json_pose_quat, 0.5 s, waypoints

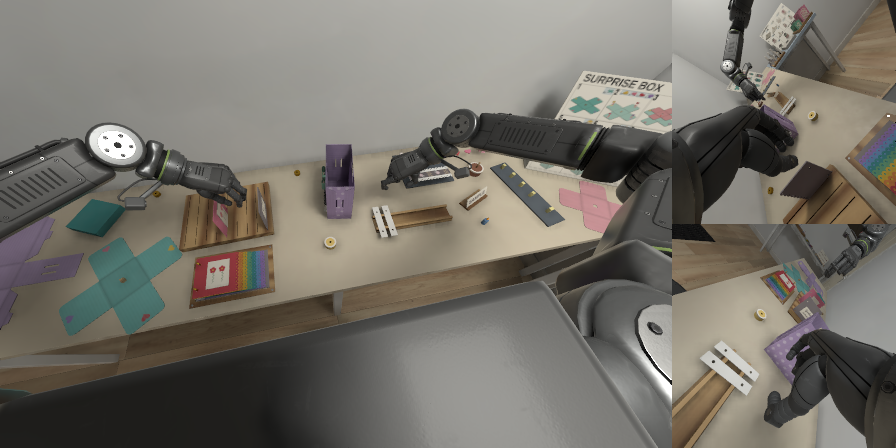R 470 -258 936, 12 0 -99, 2 100 1, 33, tips 13 9 93, 13 71 96, 5 36 63, -9 34 56, -18 33 50. L 455 153 1004, 10 -14 -99, 17 98 -12, 12, tips 13 -27 105, 19 -52 106, 5 -52 105, -9 -34 56, -18 -33 50. Base. Head -12 60. Camera 119 -14 1419, 49 -10 -87, -20 -98 0
{"right": {"position": [0.470, -0.258, 0.936], "rotation": [0.058, 0.008, 0.998, 0.002], "gripper": 0.033, "thumb": [0.013, 0.009, 0.093], "index": [0.013, 0.071, 0.096], "middle": [0.005, 0.036, 0.063], "ring": [-0.009, 0.034, 0.056], "little": [-0.018, 0.033, 0.050]}, "left": {"position": [0.455, 0.153, 1.004], "rotation": [0.055, 0.081, 0.993, -0.066], "gripper": 0.012, "thumb": [0.013, -0.027, 0.105], "index": [0.019, -0.052, 0.106], "middle": [0.005, -0.052, 0.105], "ring": [-0.009, -0.034, 0.056], "little": [-0.018, -0.033, 0.050]}, "base": [0.000, 0.000, 0.000], "head": [-0.205, 1.048]}

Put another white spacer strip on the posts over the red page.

{"right": {"position": [0.479, -0.260, 0.841], "rotation": [0.000, 0.008, 1.000, 0.003], "gripper": 0.017, "thumb": [0.013, 0.017, 0.091], "index": [0.015, 0.057, 0.091]}, "left": {"rotation": [0.059, 0.084, 0.992, -0.067], "thumb": [0.012, -0.026, 0.105], "middle": [0.005, -0.051, 0.106], "ring": [-0.009, -0.034, 0.055]}, "base": [0.000, -0.001, 0.000], "head": [-0.206, 1.047]}
